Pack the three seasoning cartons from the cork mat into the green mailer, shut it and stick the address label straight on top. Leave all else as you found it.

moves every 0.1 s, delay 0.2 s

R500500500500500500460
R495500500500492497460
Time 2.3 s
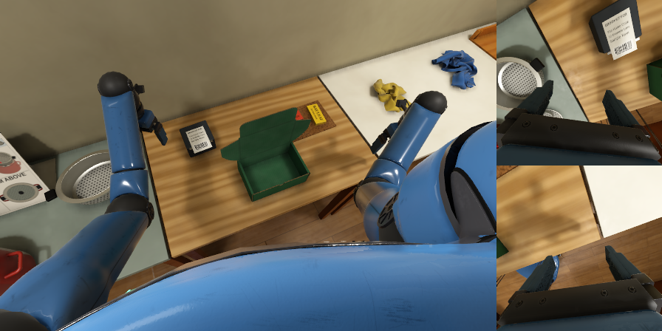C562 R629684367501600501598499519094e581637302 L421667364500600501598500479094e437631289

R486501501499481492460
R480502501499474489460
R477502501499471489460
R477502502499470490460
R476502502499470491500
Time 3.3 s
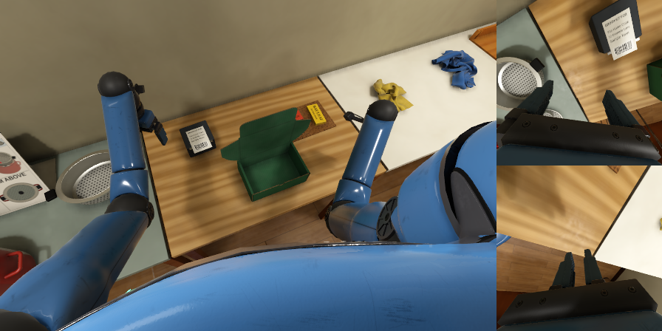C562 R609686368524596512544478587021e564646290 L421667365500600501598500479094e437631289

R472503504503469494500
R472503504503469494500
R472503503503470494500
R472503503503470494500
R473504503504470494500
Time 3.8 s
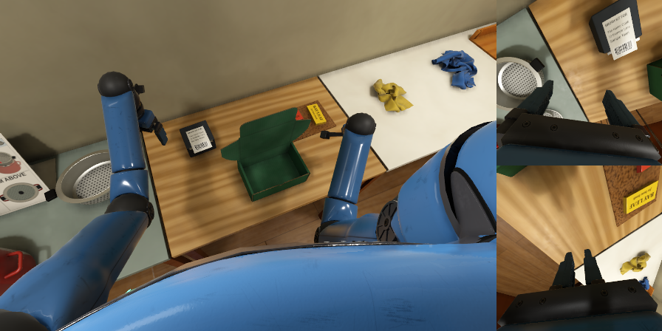C562 R594688370523592531487472595021e557649279 L421667365500600501598500479094e437631289

R473504503504470493500
R473504503504471492500
R473503503505471492500
R474504502504470492500
R475505502504470491500
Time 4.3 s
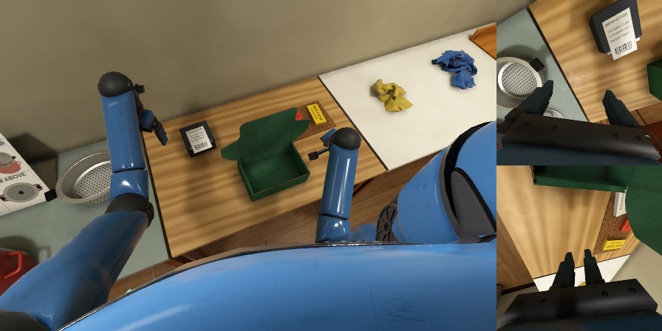C562 R579690372513587548435471570021e553651268 L421667365500600501598500479094e437631289

R476505502504471491500
R476506501503471491500
R476506501502470490500
R477506500502470490500
R478505500502470491500
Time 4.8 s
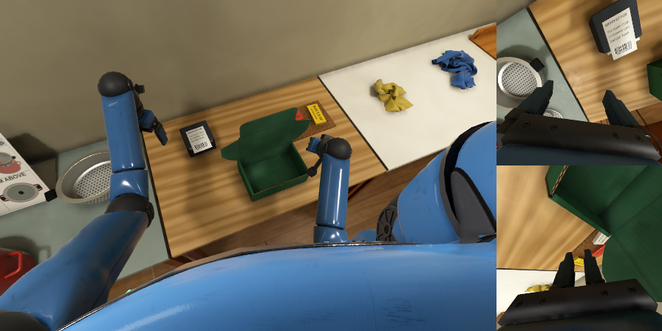C562 R565693373498582557404483521021e552651262 L421667365500600501598500479094e437631289

R478506499501470492500
R479506499501470492500
R485504499501478494500
R494501500500490497500
R499500500
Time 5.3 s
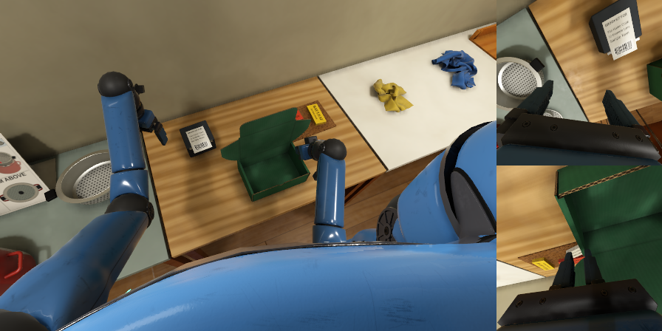C562 R553696373480583553406499467021e552651262 L421667365500600501598500479094e437631289

hold
hold
R499507503
R496519508
R495525509
R496526508
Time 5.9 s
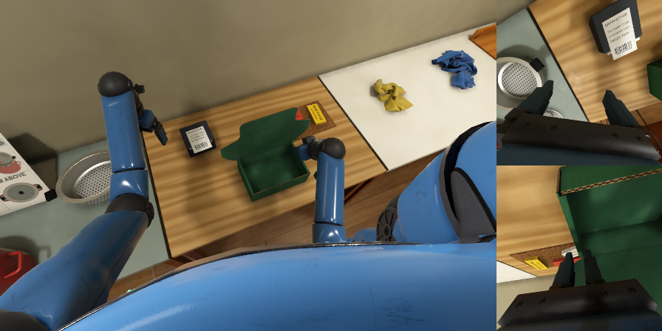C562 R552698373479583552407500462021e552651264 L421667365500600501598500479094e437631289

R495522506
R493517502
R487510497 L500499499
R480504493
R474500490
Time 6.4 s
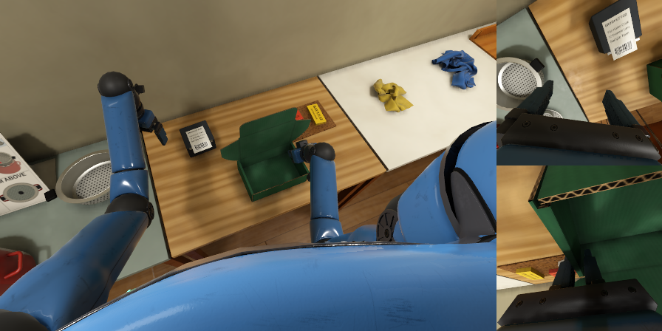C562 R549710377479583552407500462022e553651268 L421667364500600501598500479094e437631289

R469499487
R466499486
R465500486
R467499487
R468499487
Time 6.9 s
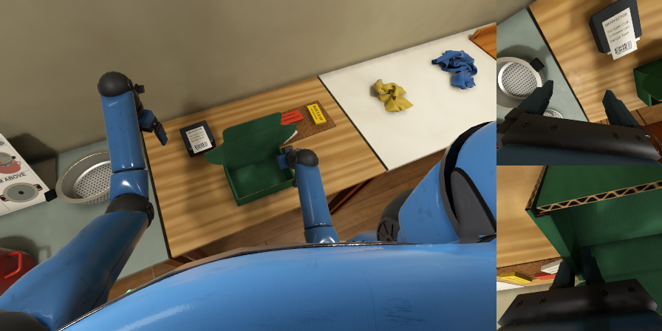C562 R534711371479583552407500463021e553651262 L421667364500600501598500479094e437631289

R475499490
R485498494
R495490495
R502479494
R506469492
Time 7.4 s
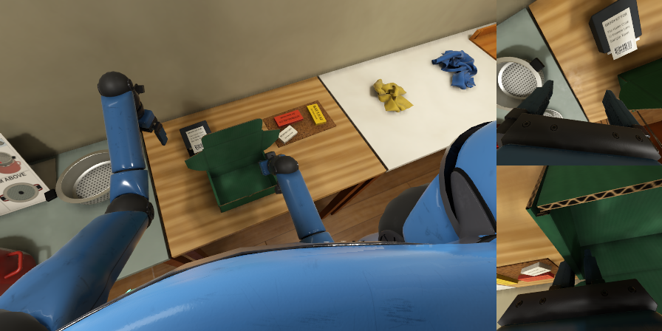C562 R520711366479583552407500463022e554651259 L421667364500600501598500479094e437631289

R506462489
R504470490
R502487496
hold
hold
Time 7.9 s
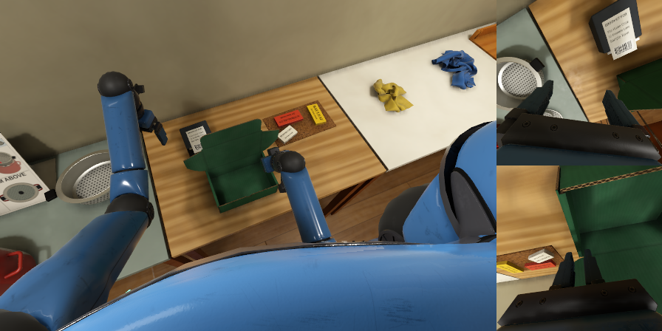C562 R521696361479583552407500463021e555650254 L421667364500600501598500479094e437631289

hold
hold
R520499502498507505540 L498500494502512506500
R541500505496515510540 L496501490504524512500
R549501505496518509540 L497501488504529515500
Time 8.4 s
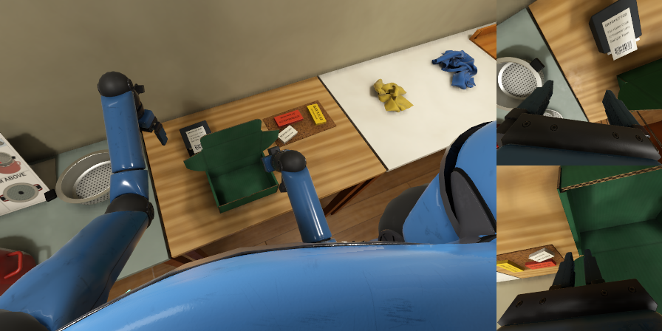C562 R522695361479583552407500463021e555650253 L421667364500600501598500479094e437631289

R549501505495517505540 L497501488504529515500
R550502506495515501533 L496501487503529515500
R550503507495514498500 L496502486502529515500
R550504506495514496500 L496502484500528515500
R550505505495514494500 L496502483499528515500
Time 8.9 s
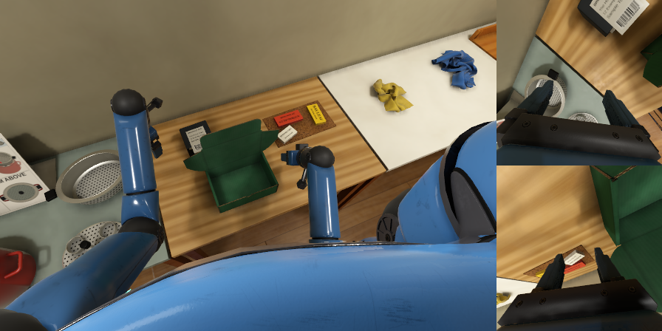C562 R546696364484585550401486491064e552650255 L418668358478597513572526435094e442640277

R551505506496513493500 L497502481499529515500
R551505506497512493500 L497502478498529515500
R550505505498511494500 L496502475496528516500
R550505506499511495500 L496503471494527516500
R549505506500511497500 L496504466492527515500
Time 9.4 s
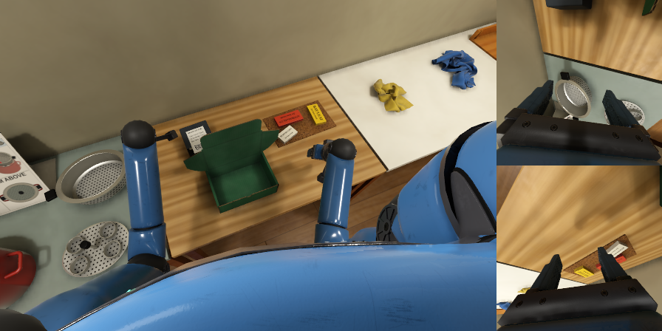C562 R572698367502589546401495514068e552651264 L417669349464589528524538411094e446648257

R545504505500510499500 L496505461490527515500
R528502503500506500500 L495505455489527516500
R510500501 L494506452489526515500
L494505452490526515500
L495504457493525514500
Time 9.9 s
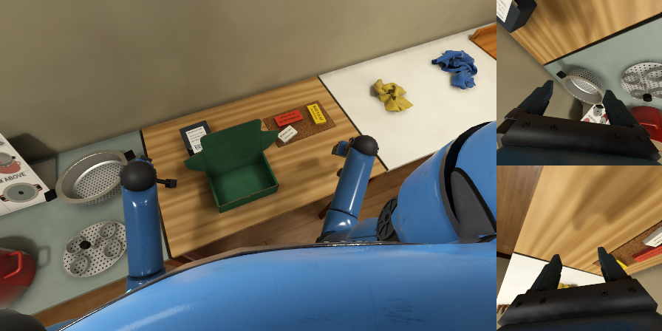C562 R598701370514589543406499533068e556650272 L415671328455581538460520410094e449651231

L497502474496516509500
L499501492
hold
L500501503500500500500
L500500501
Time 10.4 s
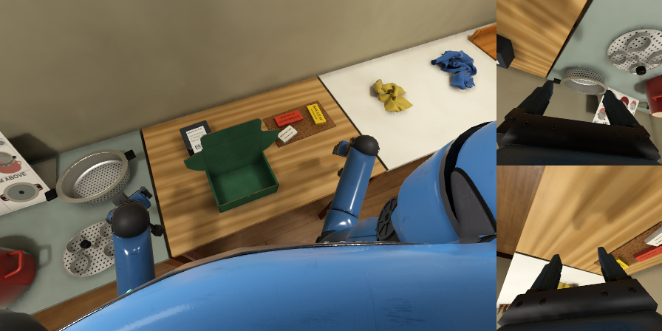C562 R598701371515589543406500534068e556650273 L413673311454577545430500428094e453647209

hold
hold
hold
L500500500
R500500500
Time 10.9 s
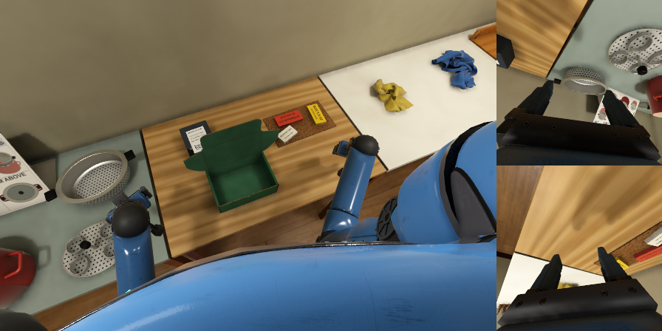C562 R598701370515589543406500534068e556650272 L413673311454577545430500428094e453647209

hold
hold
hold
hold
B499497503
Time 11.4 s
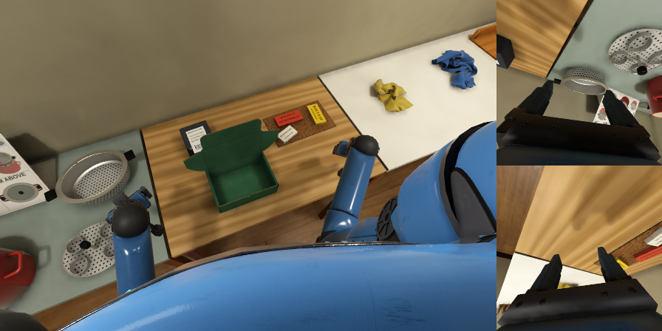C562 R598701370515589543406500534068e556650272 L413673311454577545430500428094e453647208

B498492508
R500500500 B497485515
B496479521
B495473526
B495469531
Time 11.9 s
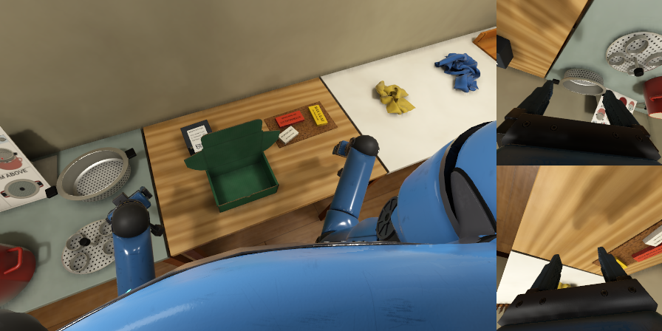C562 R598700370515589543406500534068e557650272 L413673311454577545430500428094e454647209

B494464536
L500500500 B493460540
B493457543
B493455546
B493452549
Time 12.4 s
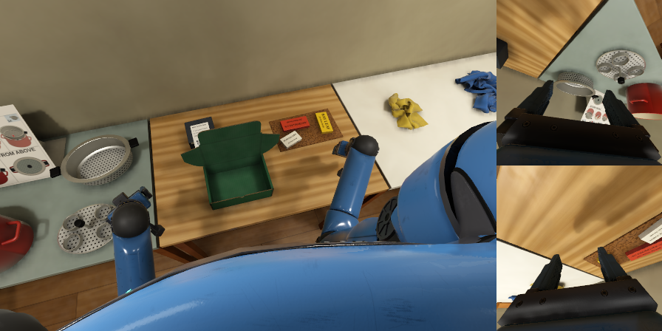C562 R598701370515589543406500534068e558650273 L413673311454577545430500428094e456647208

B492450551
B492448551
B492449551
B492450551
B492451550
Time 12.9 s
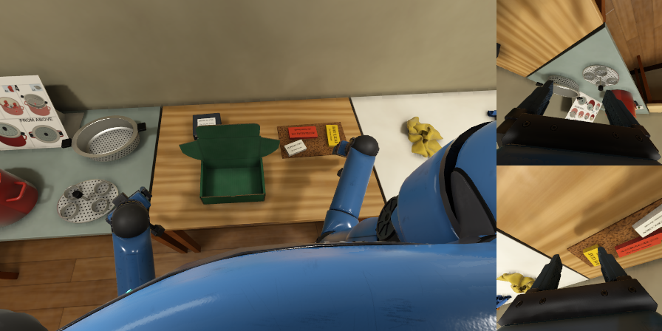C562 R598701370515589543406500534068e556650272 L413673311454577545430500428094e453647209

B492453547
B493456544
B494459542
B494463538
B494467533
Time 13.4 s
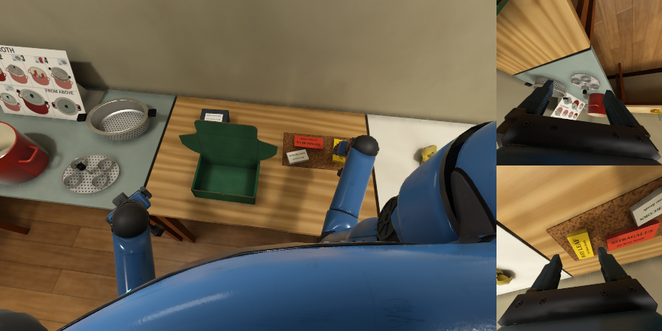C562 R597701370515589543406500534068e556650272 L412673311454577545430500428094e453647209

B495472527
B496478522
B497484517
B497490511
B499495505
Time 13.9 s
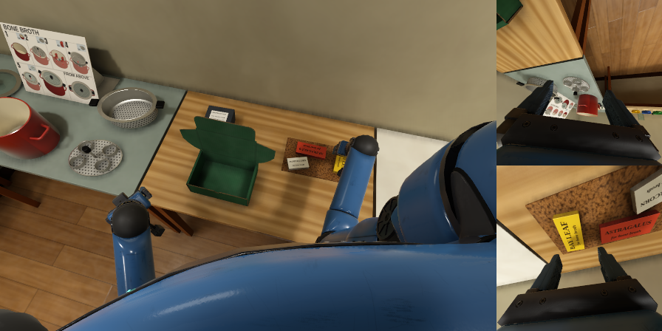C562 R597701370515589543406500534068e556650273 L412673311454577545430500428094e454647208

hold
hold
hold
hold
hold
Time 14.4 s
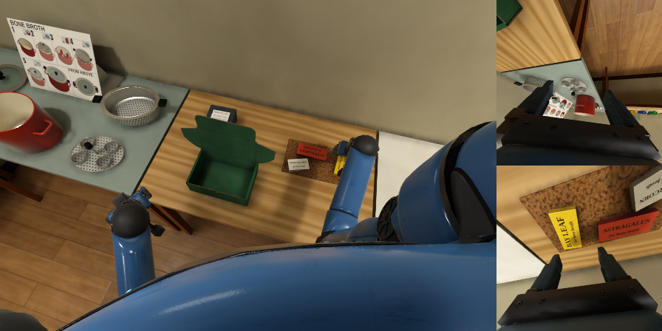C562 R598701370515589543406500534068e556650272 L413673311454577545430500428094e453647208

R507498491496503498500
R512498484493506497500
R510508491499504499500
R506520502505499502500
R504527507505498502500
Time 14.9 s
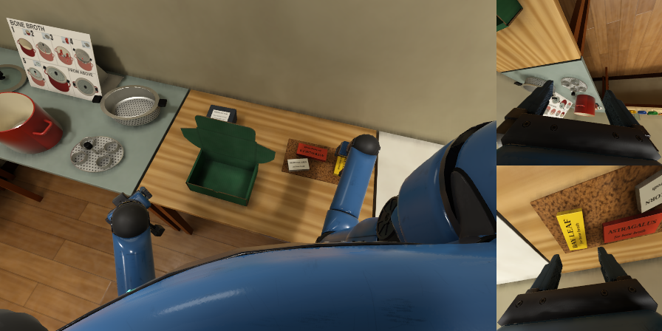C562 R600700367519591537407504537068e556650272 L413673311454577545430500428094e453647208

R504528509
R503526507
R502522505
R501517503
R500512501
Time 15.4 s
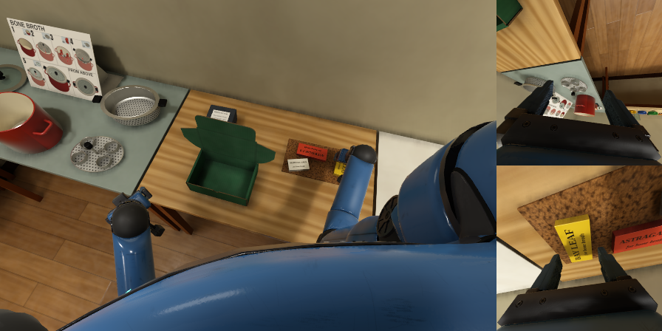C562 R603714370516589542407500537068e557650274 L413673311454577545430500428094e453647208

R500506500
hold
hold
hold
hold
hold
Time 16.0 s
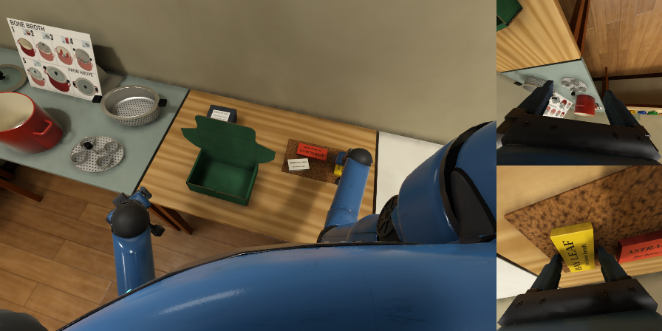C562 R603720371517589542407500537068e558650276 L413673311454577545430500428094e453647208

R500500500
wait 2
R500500501500500500497
R500499501500500500496
R500499500
R500500499500500500497
hold
R500500500500500500497
